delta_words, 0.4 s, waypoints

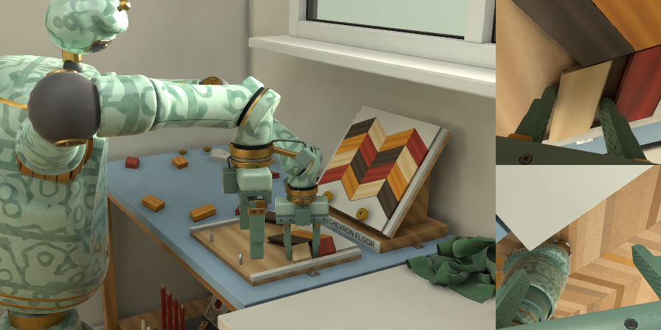R 5 413 985, 0 100 0, 14 0 -99, 110. L 118 600 1344, 3 100 0, 100 -3 -1, 48. Base. Camera 628, 0 29 96, 100 0 0

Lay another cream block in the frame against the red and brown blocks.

R right 0 tipaway 0 L right 1 up 12 near 2 tipright 13 B500500499
